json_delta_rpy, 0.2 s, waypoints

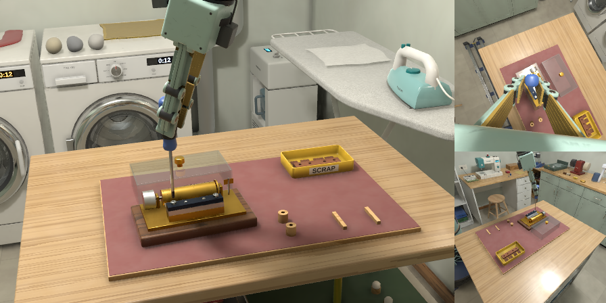R 656 -463 251, 28 -20 -94, -52 -86 3, 31. Camera 755 580 652, -17 -90 -41, -98 20 -3

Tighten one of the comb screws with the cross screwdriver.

{"arm": {"position": {"x": 0.0, "y": -1.0, "z": 0.0}, "rotation": {"roll": 0.0, "pitch": 0.0, "yaw": 10.0}, "grip": 0.00}}
